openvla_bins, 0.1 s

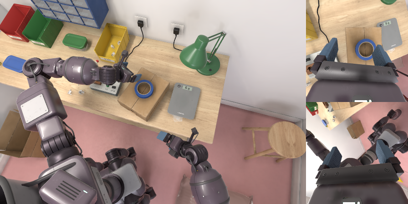R 65 183 829, -60 -12 79, 57 62 54, 94. L -113 -163 942, 52 -24 82, 72 65 -27, 94. Camera 1090, -5 -32 -95

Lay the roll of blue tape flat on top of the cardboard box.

done
